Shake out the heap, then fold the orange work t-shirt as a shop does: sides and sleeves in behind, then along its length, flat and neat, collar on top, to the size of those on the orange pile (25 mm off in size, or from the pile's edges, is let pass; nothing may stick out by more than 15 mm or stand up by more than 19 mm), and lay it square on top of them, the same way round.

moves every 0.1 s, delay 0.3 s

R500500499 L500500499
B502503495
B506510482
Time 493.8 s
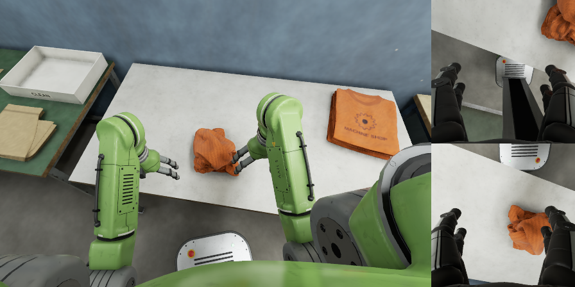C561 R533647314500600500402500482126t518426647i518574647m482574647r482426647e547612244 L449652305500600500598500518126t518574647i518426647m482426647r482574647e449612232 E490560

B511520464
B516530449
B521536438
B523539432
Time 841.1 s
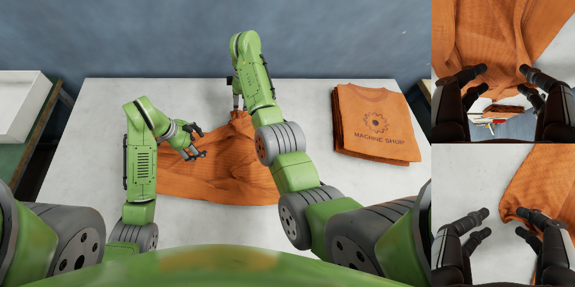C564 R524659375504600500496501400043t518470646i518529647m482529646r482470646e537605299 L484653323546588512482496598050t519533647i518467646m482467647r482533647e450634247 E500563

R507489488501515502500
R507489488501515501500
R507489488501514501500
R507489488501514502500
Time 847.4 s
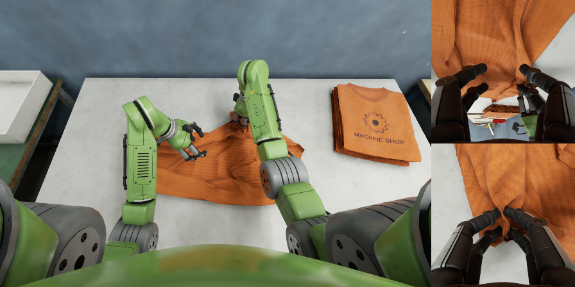C564 R527669359500600500445500417000t518492648i518507648m482508648r482493648e541619284 L484653323546588512482496598050t519533647i518467646m482467647r482533647e450634248 E500563

R505484500500495500500
R505486500500496500500
R503491500
hold
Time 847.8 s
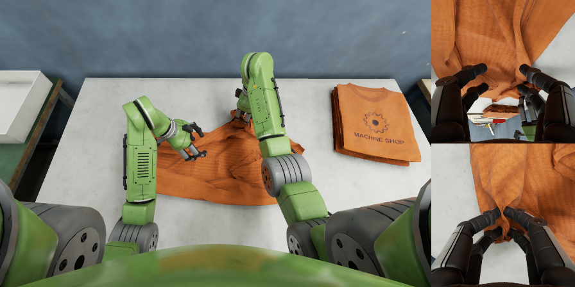C564 R529663359500600500450500413000t518492648i518507648m482508648r482493648e542616284 L484653323546588512482496598050t519533647i518467646m482467647r482533647e450634247 E500563

hold
hold
hold
hold
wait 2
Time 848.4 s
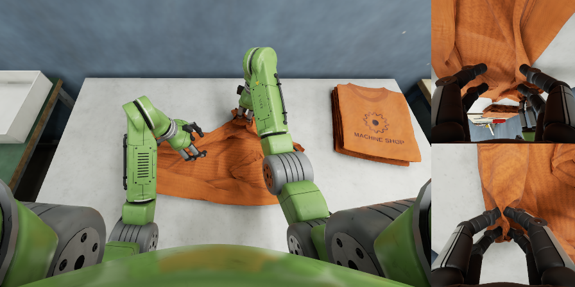C564 R530660359500600500452500412000t518492648i518507648m482508648r482493648e542614285 L484653323546588512482496598050t519533647i518467646m482467647r482533647e450634248 E500563

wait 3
R500498499500499500500
R503492500501497498500
R506485501501494496500
R508481502502492496500
R508481502502492496500
R508482501502492495500
R508481502502492495500
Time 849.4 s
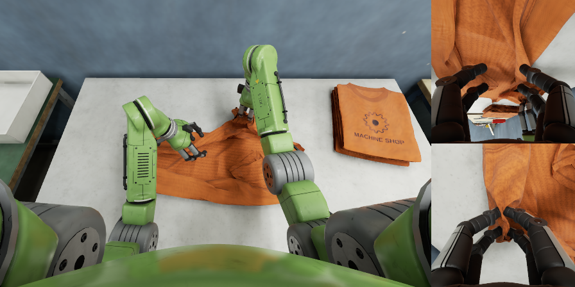C564 R531657360502600501456502410000t518492648i518507648m482508648r482493648e542613285 L484653323546588512482496598050t519533647i518467646m482467647r482533647e450634247 E500563

R508482503502492495500
R509482503502492495500
R509482504501492495500
R509483505499491494500
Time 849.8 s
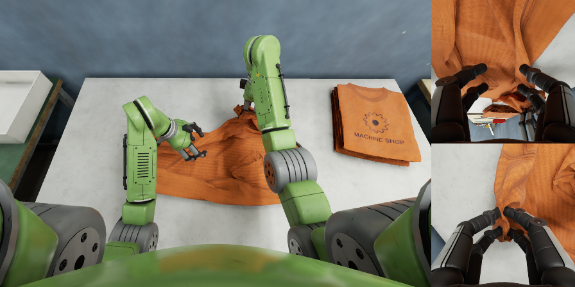C564 R535650361509600504467507406000t518492648i518507648m482508648r482493648e542609285 L484653323546588512482496598050t519533647i518467646m482467647r482533647e450634248 E500563

R509483506499490493500
R509483507499490493500
R509484507499490493500
R509484506499490494500
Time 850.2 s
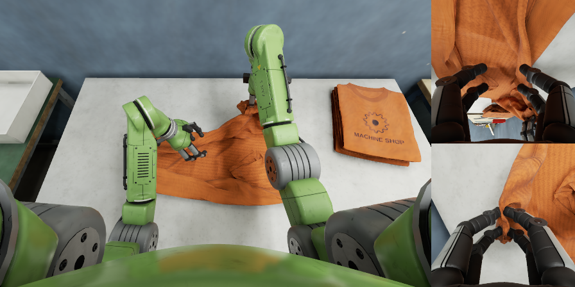C564 R539643363515599507480510403000t518492648i518507648m482508648r482494648e541604286 L484653324546588512482496598050t519533647i518467646m482467647r482533647e450634248 E500563

R506490503500494496500
hold
hold
hold
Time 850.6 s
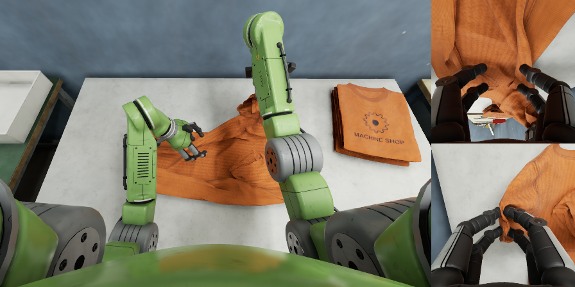C564 R542636366523597508495509401000t518492648i518507648m482508648r482494648e541598289 L484653323546588512482496598050t519533647i518467646m482467647r482533647e450634247 E500563

hold
hold
hold
hold
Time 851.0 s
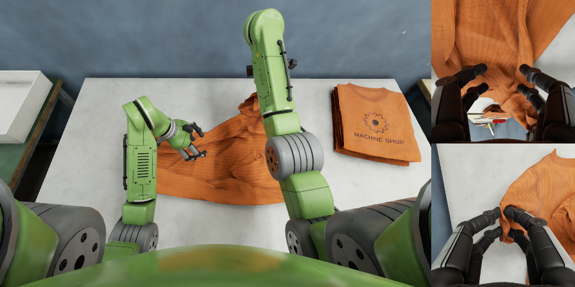C564 R543635367525597509497510401000t518492648i518507648m482508648r482494648e541598289 L484653323546588512482496598050t519533647i518467646m482467647r482533647e450634247 E500563

hold
hold
R500499499
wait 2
R501503504
R502509511501499501500
R502512515
R502513516
R502513515501500500500
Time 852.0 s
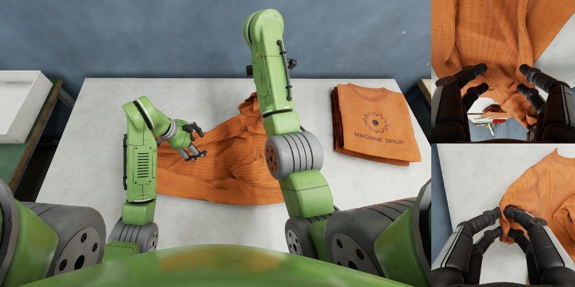C564 R543636368525597509497510401000t518492648i518507648m482508648r482494648e541598290 L484653324546588512482496598050t519533647i518467646m482467647r482533647e450634248 E500563

R503513515502500501500
R502512514
R502513514502500501500
R502515514
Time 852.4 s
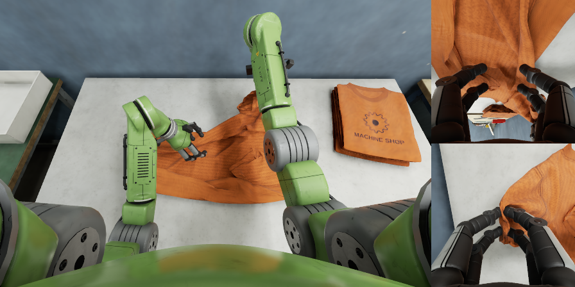C564 R544642375524597509497510401000t518492648i518507648m482508648r482494648e541600294 L484653323546588512482496598050t519533647i518467646m482467647r482533647e450634247 E500563

R502517513502499500500m500454463
R502518513502499500500
R503519512502500501500
R503519512502500501500
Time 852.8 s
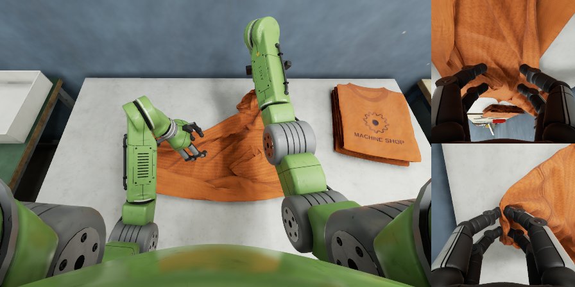C564 R545648382523597511497512401000t518492648i518507648m482508648r482494648e541602299 L484653323546588512482496598050t519533647i518467646m482467647r482533647e450634247 E500563

R502519512
R501519512502499500500
R501518512502500501500
R501513507
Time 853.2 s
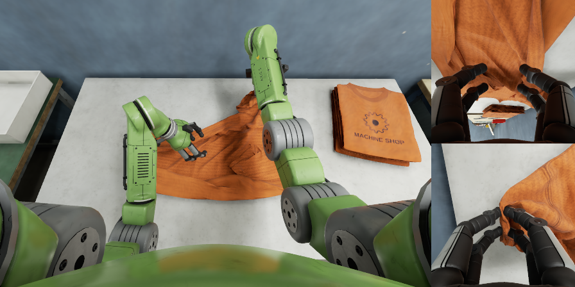C564 R546657387522597512497513401000t518492648i518507648m482508648r482494648e541604302 L484653323546588512482496598050t519533647i518467646m482467647r482533647e450634247 E500563

hold
R501500499501499500500
hold
hold
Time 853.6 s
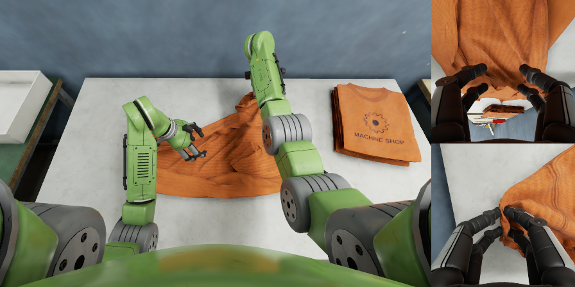C564 R546664391521597514497515401000t518492648i518507648m482508648r482494648e542605306 L484653323546588512482496598050t519533647i518467646m482467647r482533647e450634247 E500563

hold
hold
hold
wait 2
R500491494501499500500
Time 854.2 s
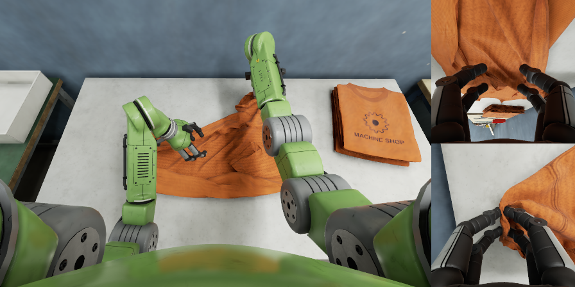C564 R546664392521597514498515401000t518492648i518507648m482508648r482494648e542605305 L484653323546588512482496598050t519533647i518467646m482467647r482533647e450634247 E500563

R501483490502498499500
R501479488502497499500
R501479487502497499500
R501480486502497499500
R501481485502497499500
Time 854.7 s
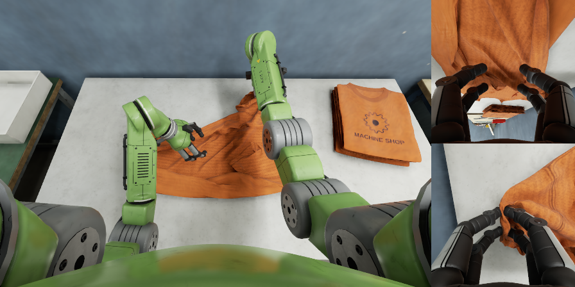C564 R547660390521596516499517401000t518492648i518507648m482508648r482494648e542606303 L484653323546588512482496598050t519533647i518467646m482467647r482533647e450634247 E500563

R502482482501497499500
R502484479501497499500
R503485477502497499500
R503486476502497499500
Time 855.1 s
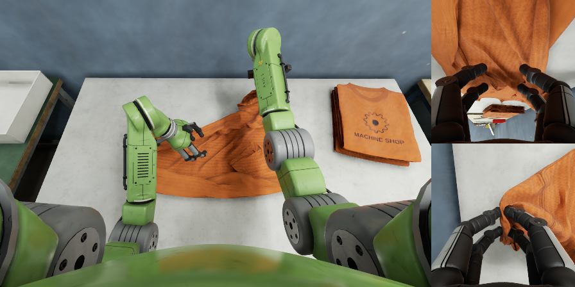C564 R547652385522596520504520402000t518492648i518507648m482508648r482494648e542608297 L484653323546588512482496598050t519533647i518467646m482467647r482533647e450634247 E500563

R503487475501497499500
R503489475501497499500
R503491475501497499500
R503493474501497500500
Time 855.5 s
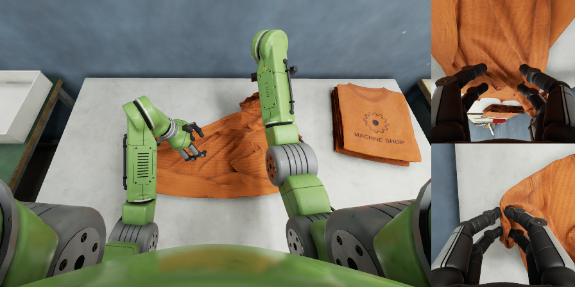C564 R548646376522595524508523403000t518492648i518507648m482508648r482494648e543610288 L484653323546588512482496598050t519533647i518467646m482467647r482533647e450634247 E500563

R503495474502497499500
R503497474502497499500
R503498475501497499500
R503499475501497499500
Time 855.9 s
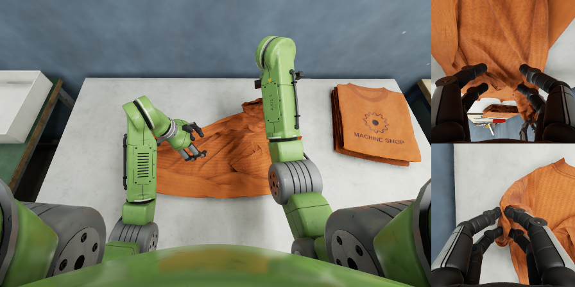C564 R549642366521594527513525404000t518492648i518507648m482508648r482494648e545612278 L484653324546588512482496598050t519533647i518467646m482467647r482533647e450634248 E500563

R503502475501497499500
R503504475502497499500
R503506475502497500500
R503507475501497500500
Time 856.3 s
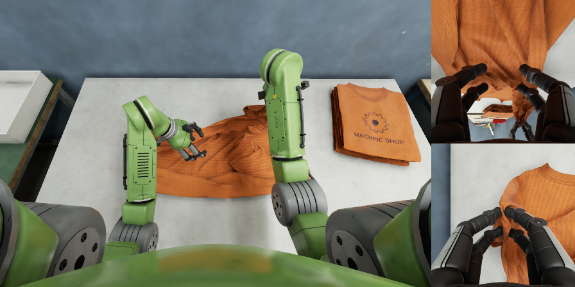C564 R551641356521593531517528406000t518492648i518507648m482508648r482494648e546615267 L484653324546588512482496598050t519533647i518467646m482467647r482533647e450634248 E500563

R504509475501497499500
R503510476502497499500
R503512478502497499500
R503514479502497499500
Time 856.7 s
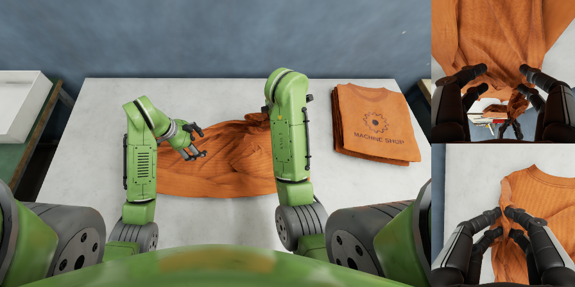C564 R552643346520592535522530407000t519492648i518507648m482508648r482494648e547619255 L484653324546588512482496598050t519533647i518467646m482467647r482533647e450634248 E500563

R503515480502497499500
R503515481502497499500
R502516482
R502516483502497499500
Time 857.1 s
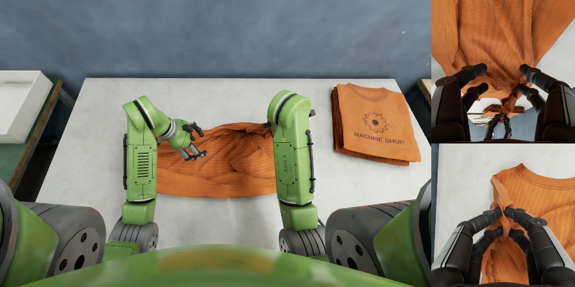C564 R553648337520590538526533409000t519492648i518507648m482508648r482494648e549622243 L484653324546588512482496598050t519533647i518467646m482467647r482533647e450634248 E500563

R502516485502496499500
R502516486503496499500
R502516487503496499500
R501514489503496499500
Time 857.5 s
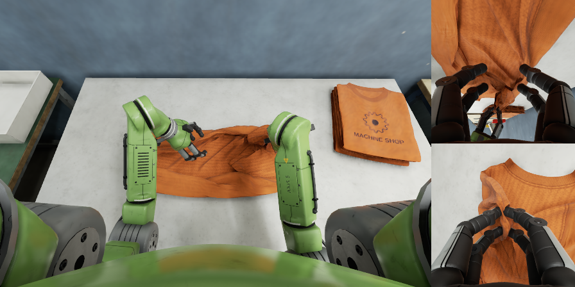C564 R554655330519589541530535411000t519492648i518507648m482508648r482494648e550625232 L484653324546588512482496598050t519533647i518467646m482467647r482533647e450634248 E500563

R501509493502497500500
R500503497
L500500500
hold
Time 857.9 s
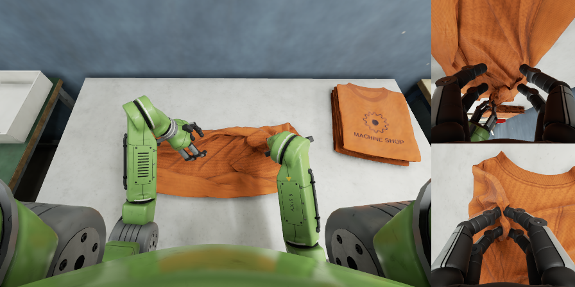C564 R555661325518587546536538415000t519492648i518507648m482508648r482494648e551626222 L484653324546588512482496598050t519533647i518467646m482467647r482533647e450634248 E500563

hold
hold
hold
R500492504498501502500
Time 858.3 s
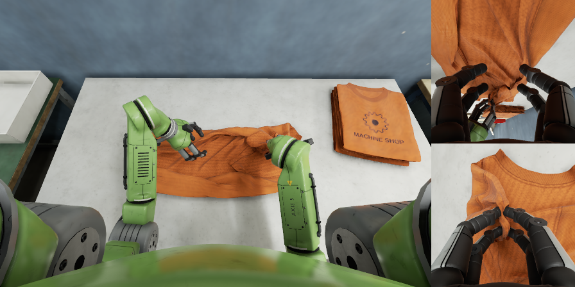C564 R555662324517587547537538415000t519492648i518507648m482508648r482494648e551626220 L484654324546588512482496598050t519533647i518467646m482467647r482533647e450634248 E500563

R499484508496503504500
R499479511495504505500
R499479511495504506500
R499480512495504506500
R499481512495504505500
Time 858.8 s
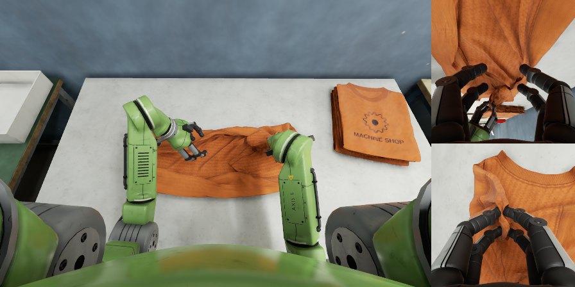C564 R554659326515588544534537414000t519492648i518507648m482508648r482494648e550626225 L484653324546588512482496598050t519533647i518467646m482467647r482533647e450634248 E500563

R499482513494505505500
R498483514494506505500
R498483515493506505500
R497484516493506505500
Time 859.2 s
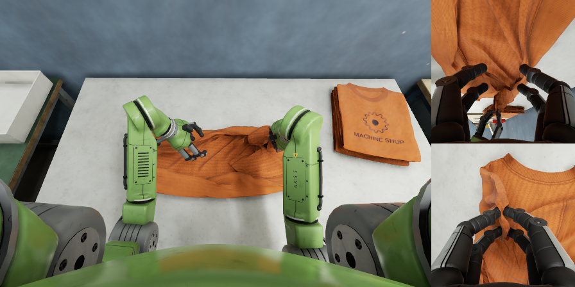C564 R554651330511592537526533409000t519492648i518507648m482508648r482494648e549623237 L484654324546588512482496598050t519533647i518467646m482467647r482533647e450634248 E500563

R497485517493506505500
R497486518493506504500
R496486519494506504500
R495487521494506504500
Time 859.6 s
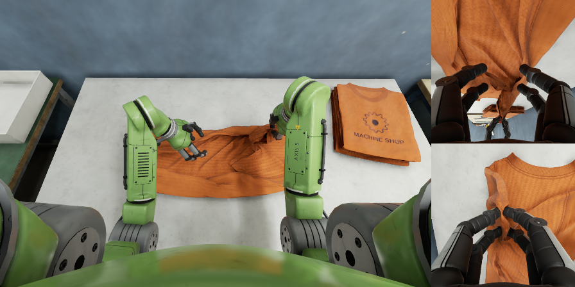C564 R553645337506596526516525405000t518492648i518507648m482508648r482494648e549618251 L484654324545588512482496598050t519533647i518467646m482467647r482533647e450634248 E500563

R495489522494507504500
R495490521494507503500
R497493513496504502500
hold
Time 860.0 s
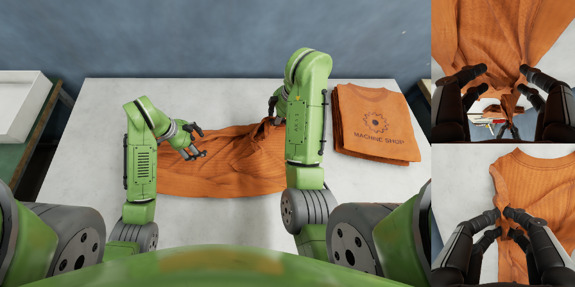C564 R551639345502599516506516402000t518492648i518507648m482508648r482494648e549610265 L484654324545588512482496598050t519533647i518467646m482467647r482533647e450634248 E500563

R500499499
hold
hold
hold
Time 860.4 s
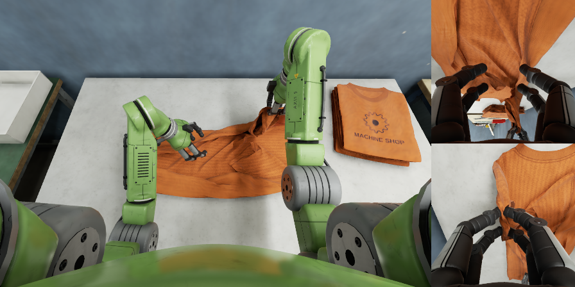C564 R550637350500600510500510400000t518492648i518507648m482508648r482494648e549605273 L484654324545588512482496598050t519533647i518467646m482467647r482533647e450634247 E500563

hold
hold
hold
hold
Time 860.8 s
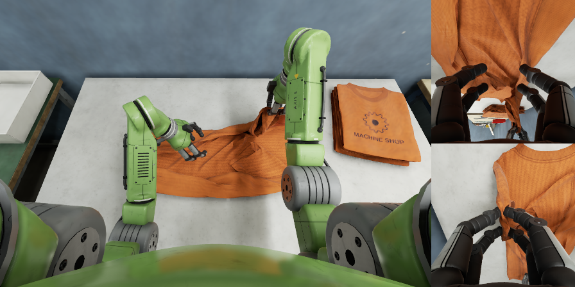C564 R550637351500599510500510401000t518492648i518507648m482508648r482494648e549605274 L484654324546588512482496598050t519533647i518467646m482467647r482533647e450634248 E500563

hold
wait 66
L501499499500499500500
L508498498499494499500t500502500i500498500m500498500r500502500
L516497498499488498500
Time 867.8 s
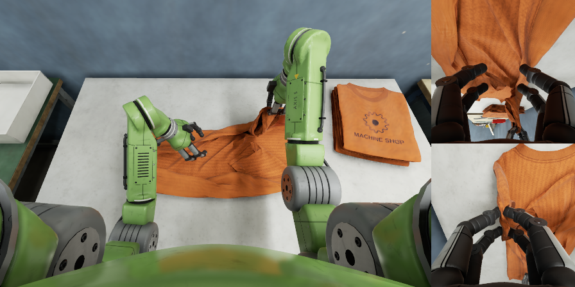C564 R550637351500599510500510401000t518492648i518507648m482508648r482494648e549605273 L484654324546588512482496598050t519533647i518467646m482467647r482533647e450634248 E500563

L520497497499485498500
L520496497499484498500
L520496497499484498500
L520496497499485498500
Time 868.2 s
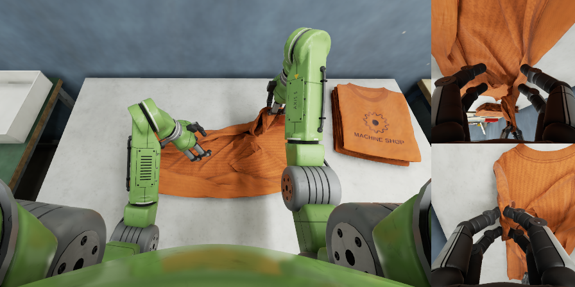C564 R550637351500599510500510401000t518492648i518507648m482508648r482494648e549605273 L488653323545588516471497596052t519534647i518466646m482466647r482534647e450635247 E500563

L520497497499485498500
L520497498499485498500
L520496498498484498500
L520496497498484498500
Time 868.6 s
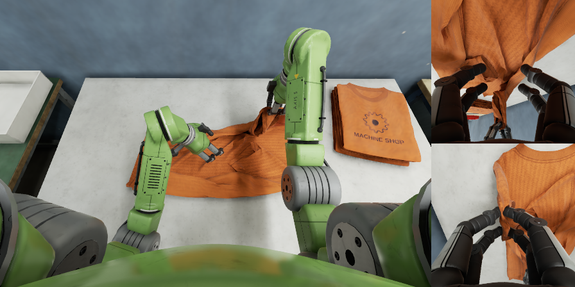C564 R550637351500599510500510401000t519492648i518507648m482508648r482494648e549605274 L496652323542587525450499587053t519534647i518465646m482465647r482535647e450637244 E500563

L520497498499485497500
L520498499499485497500
L521499500499485497500
L521500501500485496500
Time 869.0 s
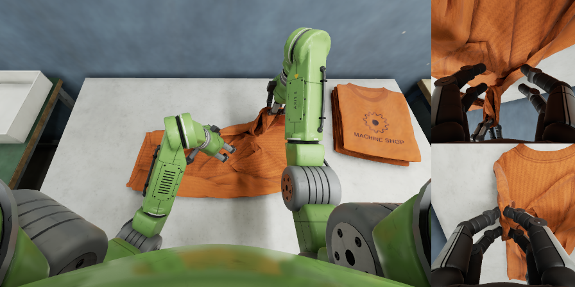C564 R550637351500599510500510401000t519492648i518507648m482508648r482494648e549605274 L505650323538587532432503573053t519534647i518465646m482465647r482535647e451637245 E500563

L521502502500486496500
L521503503500486496500
L521503504500486496500
L522502504501486495500
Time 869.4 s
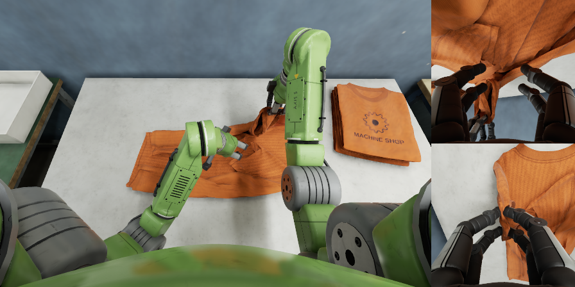C564 R550637351500599510500510401000t519492648i518507648m482508648r482494648e549605274 L513650323534585539418507557053t519534647i518465646m482465647r482535647e452638247 E500563

L521503504501486495500
L521503504500485495500
L521505505500485496500
L520507507500487496500
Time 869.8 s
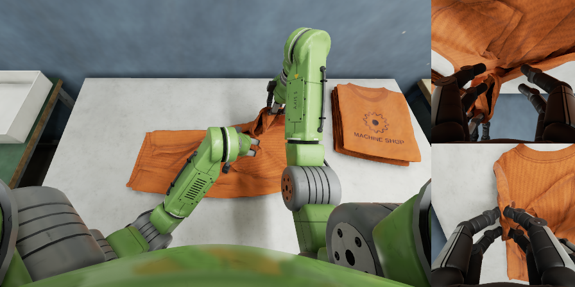C564 R550637351500599510500510401000t519492648i518507648m482508648r482494648e549605273 L522652326530583546409511539053t519534647i518465646m482465647r482535647e456639250 E500563

L519511511500492497500
L516514514
L510510509
hold
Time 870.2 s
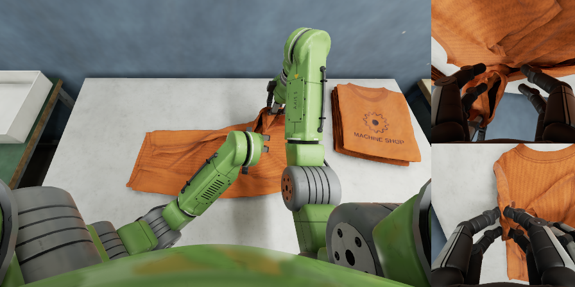C564 R550637351500599510500510401000t519492648i518507648m482508648r482494648e549605274 L531655329525582552403517520053t519534647i518465646m482465647r482535647e462639253 E500563

hold
hold
hold
hold
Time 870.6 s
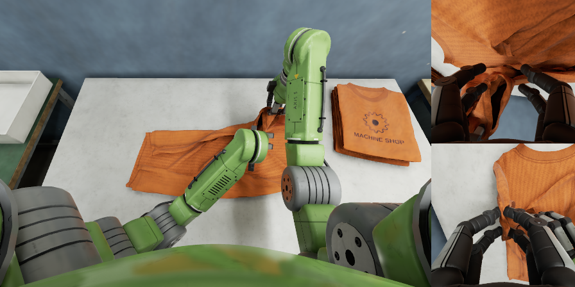C564 R550637351500599510500510401000t519492648i518507648m482508648r482494648e549605273 L535658332525582552403517519053t519534647i518465646m482465647r482535647e465638255 E500563

L499499499
hold
hold
hold
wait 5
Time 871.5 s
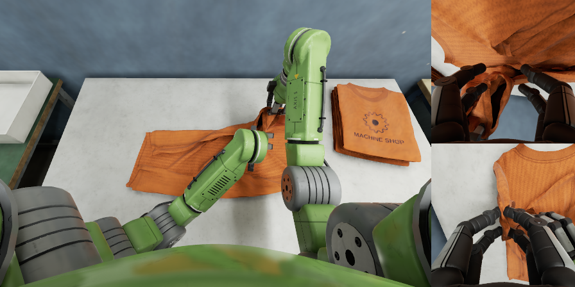C564 R550637351500599510500510401000t519492648i518507648m482508648r482494648e549605273 L535658332525582552403517519053t519534647i518465646m482465647r482535647e465638255 E500563

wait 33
L501504502
L503510504
L504512506
L504511505
L502507503
hold
hold
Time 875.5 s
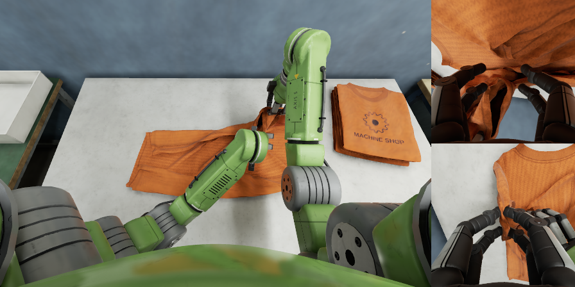C564 R550637351500599510500510401000t519492648i518507648m482508648r482494648e549605273 L536661334525582552403517519053t519534647i518465646m482465647r482535647e465639256 E500563

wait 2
Lt500495500i500505500m500505500r500495500
hold
Lt500495500i500505500m500505500r500495500
Lt500495500i500505500m500506500r500494500
